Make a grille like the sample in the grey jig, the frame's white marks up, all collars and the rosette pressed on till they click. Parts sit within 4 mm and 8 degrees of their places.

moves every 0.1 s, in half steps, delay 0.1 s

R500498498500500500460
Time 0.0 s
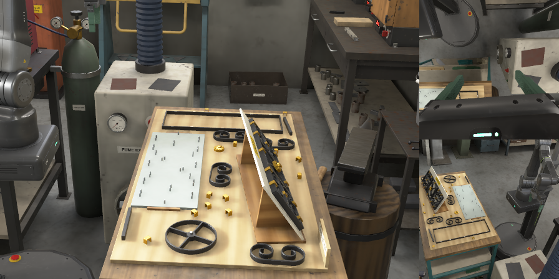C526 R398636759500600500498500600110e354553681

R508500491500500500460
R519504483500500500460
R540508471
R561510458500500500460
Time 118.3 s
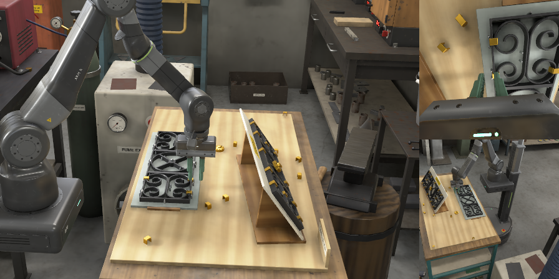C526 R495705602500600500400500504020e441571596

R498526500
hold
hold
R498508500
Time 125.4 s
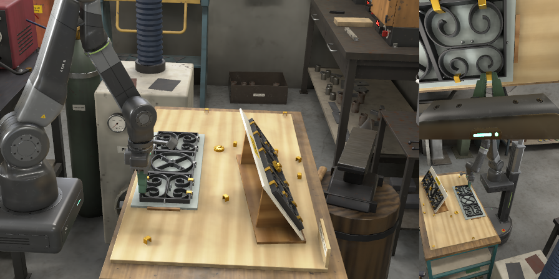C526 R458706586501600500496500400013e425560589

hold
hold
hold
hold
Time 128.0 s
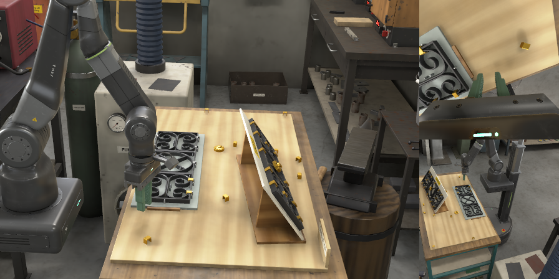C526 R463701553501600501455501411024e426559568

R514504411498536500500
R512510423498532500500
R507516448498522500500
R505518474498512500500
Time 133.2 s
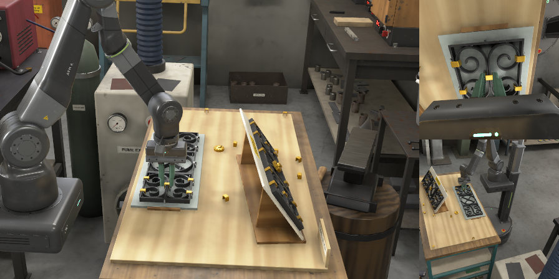C526 R474706594500600500400500504015e432565592

hold
hold
R498502500500500500510
R498502500500500500505
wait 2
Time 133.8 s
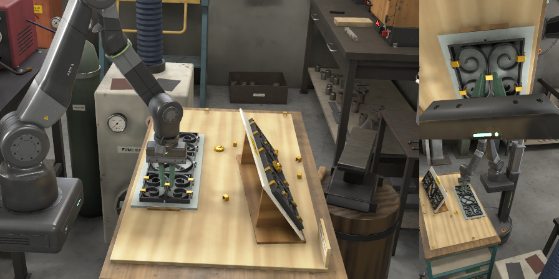C526 R474706594500600500400500504023e432565593

hold
hold
hold
hold
R498488500
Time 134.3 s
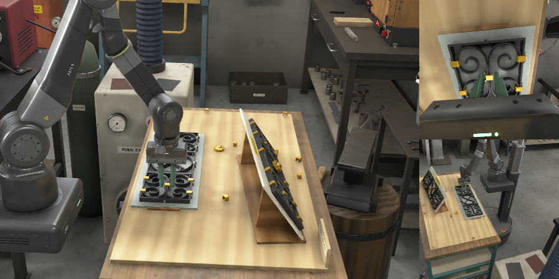C526 R475706594500600500400500504020e433565593

R500478498
R513484498
R523498498
R516508499
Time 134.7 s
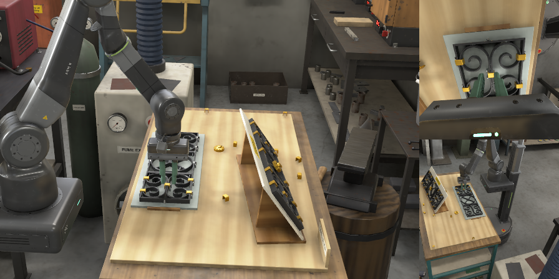C526 R478704594500600500400500504020e432564591

R506512501
R498518500
R498526500
R498528500
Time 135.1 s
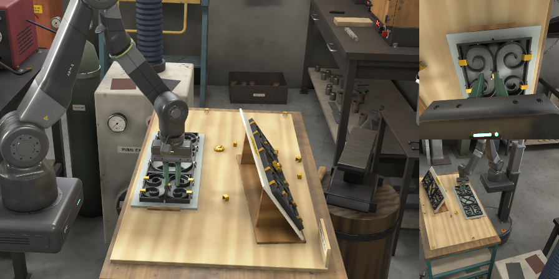C526 R478705594500600500400500504020e434565592

hold
hold
R498512500
R502498498498498498500
R520484493494490499500
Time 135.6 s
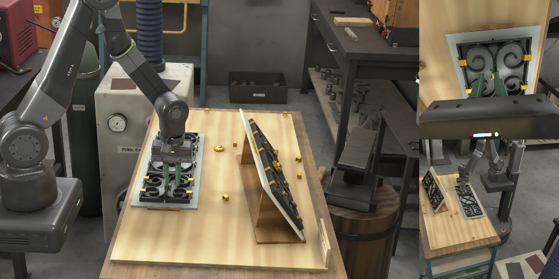C526 R478705594499600500400500504020e433565592

R543474488490480498497
R560480483488472498500
R569490480486470497500
R573498481487470496500
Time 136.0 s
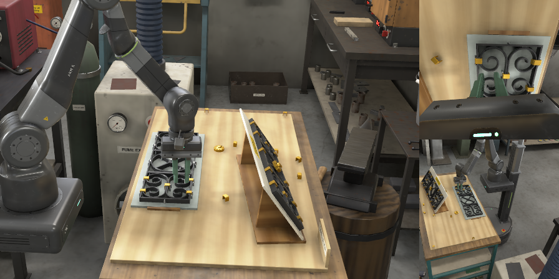C526 R491701590501600491401500484017e437567592

R572498483487470496500
R570498482487470496500
R571500480487470494500
R568506482489470494500
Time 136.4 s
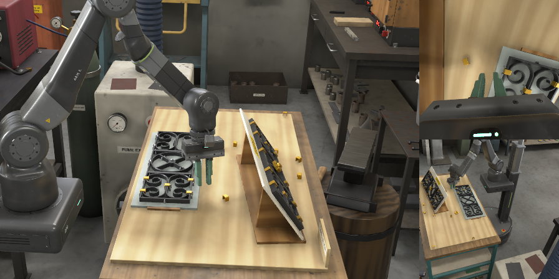C526 R505701587506598483406500465017e445572592

R560510485489472494500
R538514491493480495500
R517516495497490495500
R505512497498496498500
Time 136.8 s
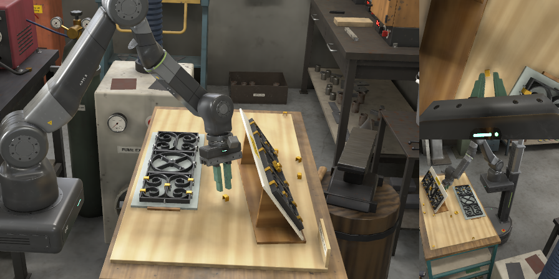C526 R516704584513597478414500449017e450576593

hold
hold
hold
R498508502
R498514502500498500500
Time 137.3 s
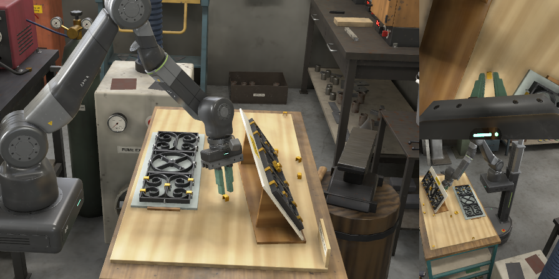C526 R516705584514596478415500448017e451577593

R498514502
R498510500
hold
R498500498
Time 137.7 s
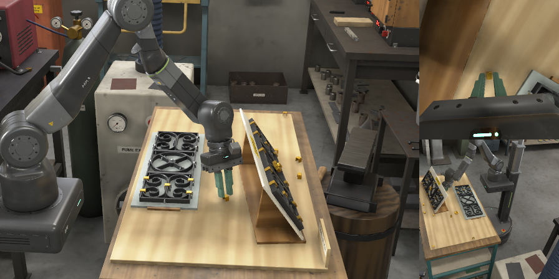C526 R516708585514597478415500447017e452579594

R498500498500500498483
hold
R498498500500500500500
hold
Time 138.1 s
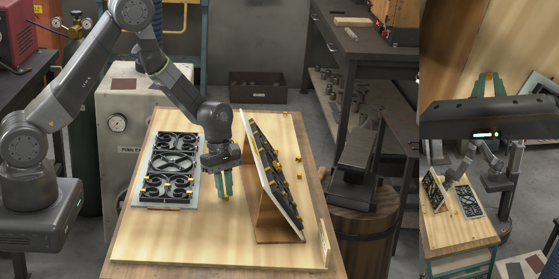C526 R516708584514596478415500447014e453579594

hold
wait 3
R498482500
R496466501500498500500
R477454514500488500500
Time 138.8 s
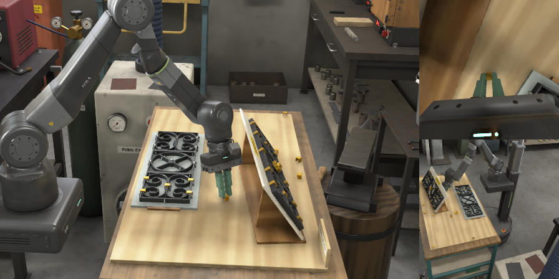C526 R516705585514596478416500446011e450576593

R458454531500476500500
R438468548500468500500
R426488558500466500500
R422498561500464500500
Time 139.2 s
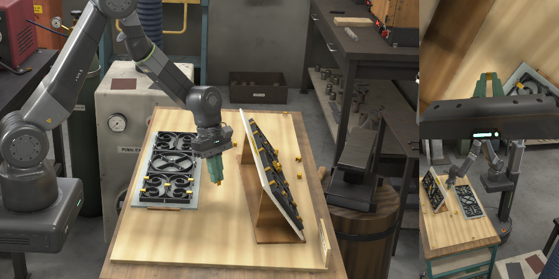C526 R506698593519596481427500432011e438569596

R420498561500464500500
R420498561502464500500
R420500561502462500500
R422500561500462500500
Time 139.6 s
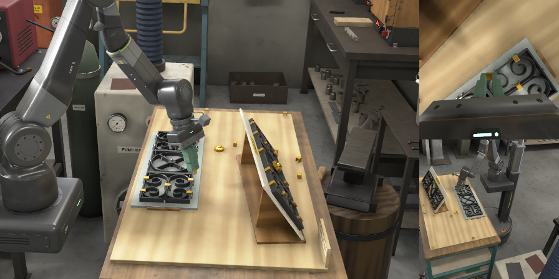C526 R489698607524596486449500414011e426564600

R419500563500464502500
R419500563502464502500
R422500561502464500500
R427502556502466500500
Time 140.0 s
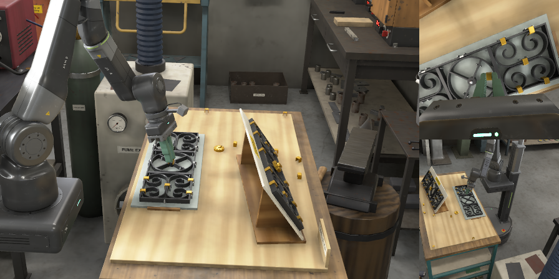C526 R472698621526596493475500403011e416561605

R436506549502470500500
R457514533502478500500
R477518516500488502500
R493512505
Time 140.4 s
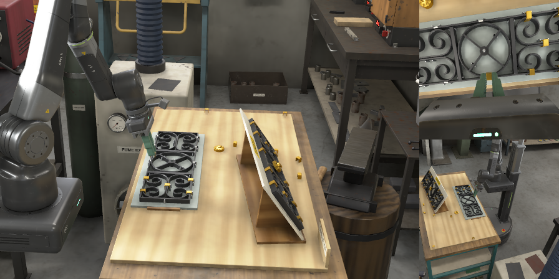C526 R460700630528596499495500400011e412562609

R498504500502498500500
hold
R500500498
hold
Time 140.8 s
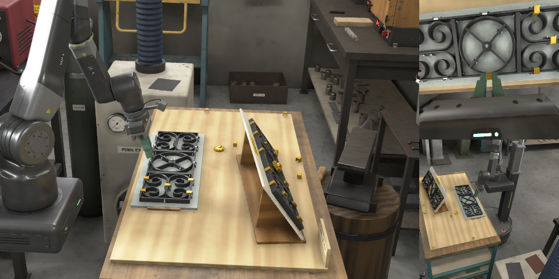C526 R459701630527596500496501400011e412562609

hold
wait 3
R501500496
hold
hold
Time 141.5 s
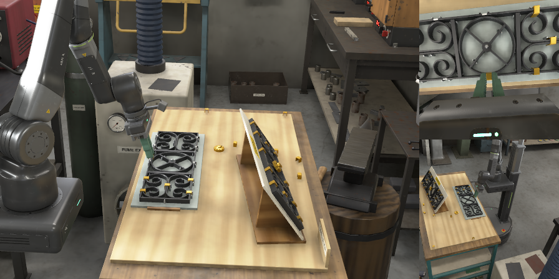C526 R460701630527596500496501400011e413562609

hold
R498504498
R498510500498502502500
R500512500
R500512500500500500500
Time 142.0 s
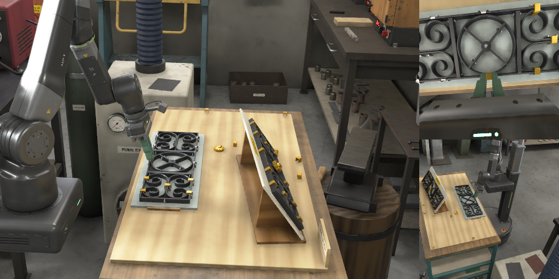C526 R459703630526596498495499400011e414563611

R498512498
R498512498
hold
hold
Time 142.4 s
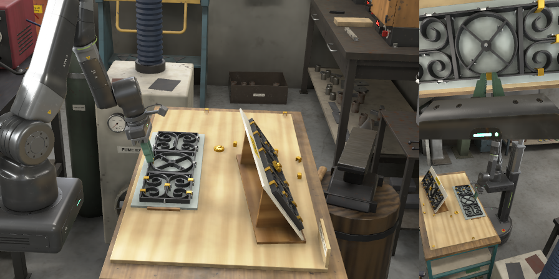C526 R459705630527596499496500400011e416564612

R498502498500500500510
R498502498500500500506
hold
hold
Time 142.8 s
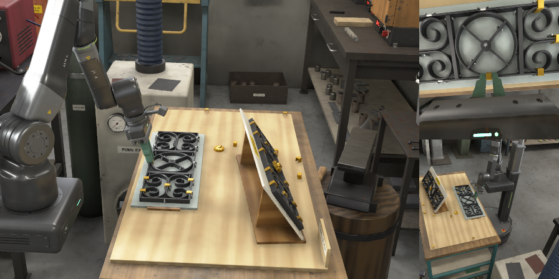C526 R459705630527596499496500400022e416564612

hold
hold
hold
hold
R502492498
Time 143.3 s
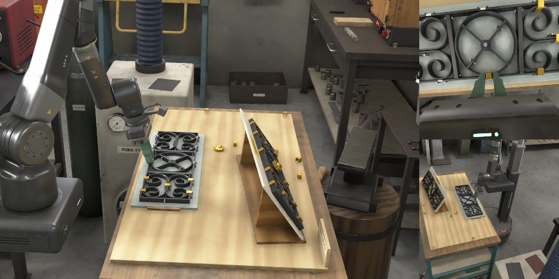C526 R459705630527596499496500400017e416564612

R502486498500500502500
R503488496500500510500
R501494496500500520500
R500498498501500529500
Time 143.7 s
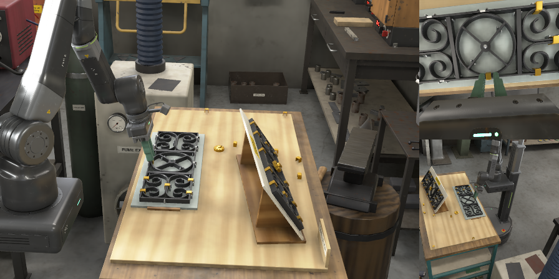C526 R460703630519598499496500400017e415563610

R498498500502500533500
R499498508503500527500
R499500518501500514500
R499504518
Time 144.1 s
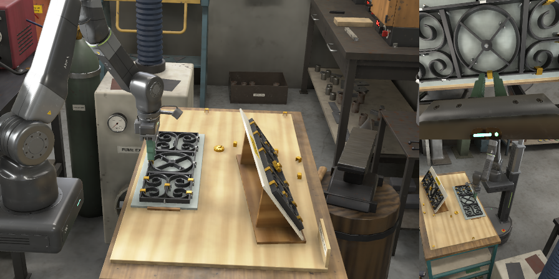C526 R460703632501600501496501400017e419564610

R498508510
R500514502
R500522498
R500526498
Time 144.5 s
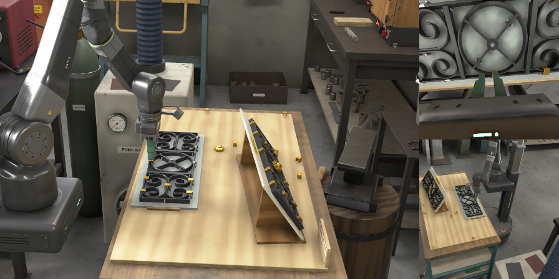C526 R460705634501600500496500400017e420566612

R498526498
hold
hold
R500510498
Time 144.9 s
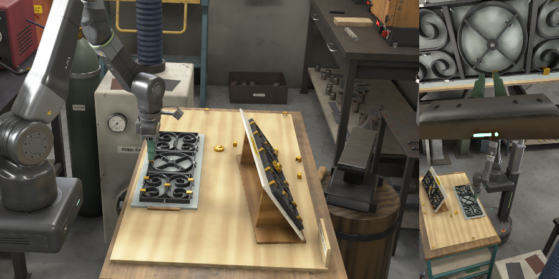C526 R460705634501600500496500400017e420566612

R503492496
R523466494
R548444491502500498507
R569438488500500498500
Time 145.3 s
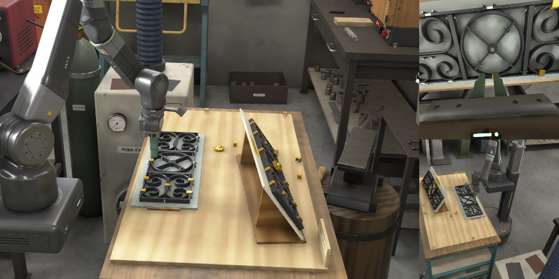C526 R465698633501600500496500400017e419563607

R582442486500500498500
R588442486500500498500
R588442486499500496500
R588444486
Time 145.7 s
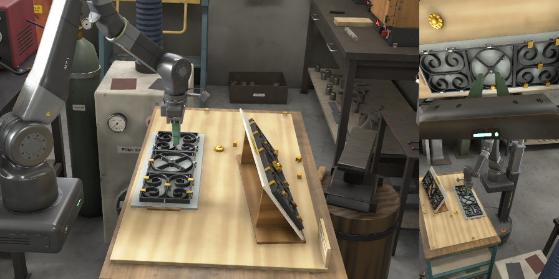C526 R484686630502600500496500400024e422563602

R588444486500502498500
R588444486500502498500
R588444486
R588444486499500496500
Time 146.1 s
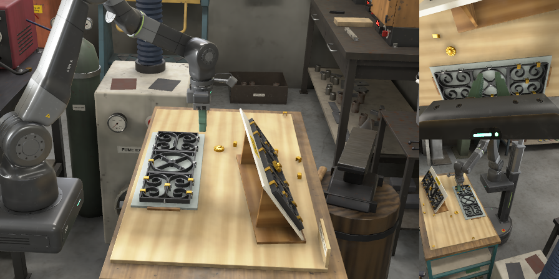C526 R507672627504600500495500400024e429565599

R588444486
R588448486
R590454486500500498500
R594470485501500496500
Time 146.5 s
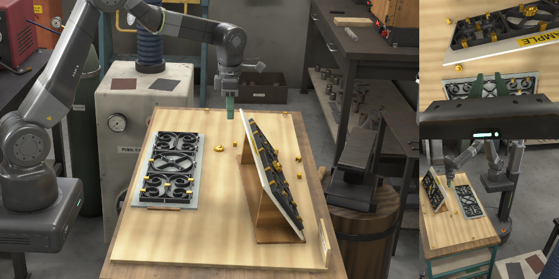C526 R525662624505600500495500400024e439570599

R597492483
R594520485501502496500
R590544486
R579560488
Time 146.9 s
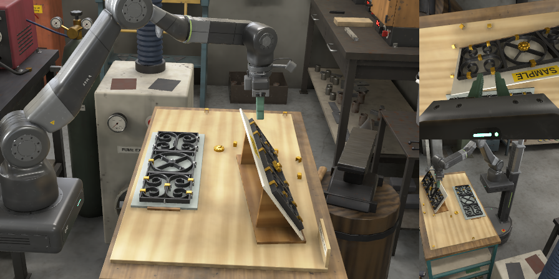C526 R546665621507600500494501400024e455583601

R571572489498500498500
R565580490499500496500
R561584491
R559584490
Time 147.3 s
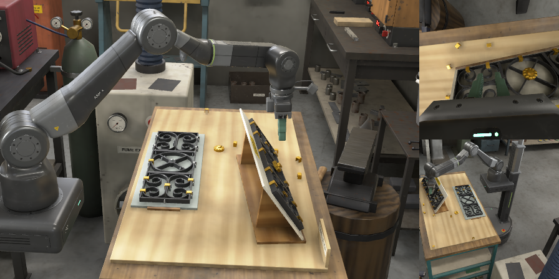C526 R561683619508600499494500400024e469600603

R557584490
R548578491501500496500
R538568493
R521548496
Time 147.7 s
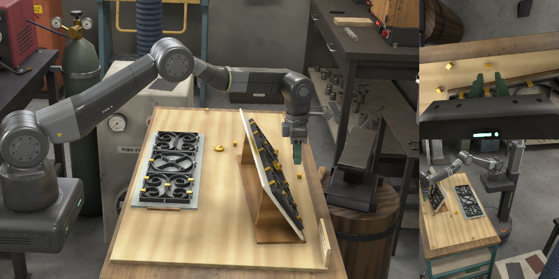C526 R573700617509600499494500400024e478618604

R509532498
R502514498
R498504498
R498500498
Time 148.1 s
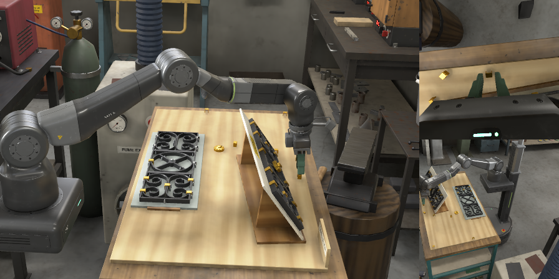C526 R574705617509600500494500400024e480622604

hold
hold
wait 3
R496496499
hold
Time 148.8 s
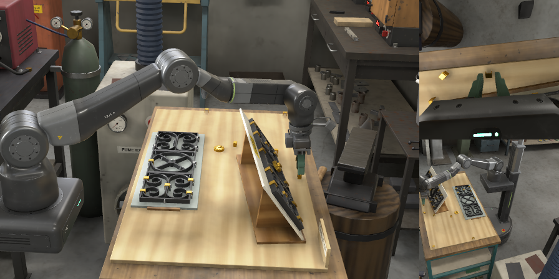C526 R574705617509600500494500400024e480622604

hold
R496498497
hold
hold
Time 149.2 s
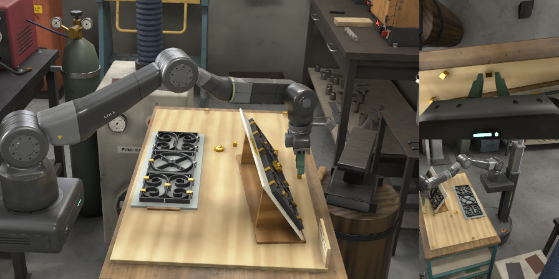C526 R574705617509600500494500400024e480621604

R498506500500502500500
R498514500
R496516499
R496510497
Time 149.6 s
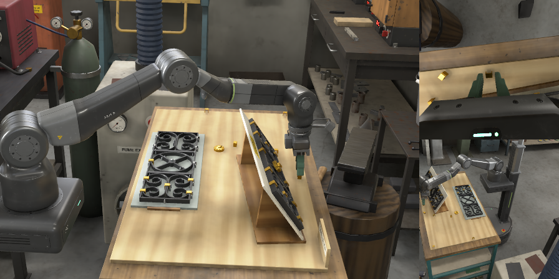C526 R574707618509600499493500400024e480623604

R498504498
hold
hold
R498498498500500500482
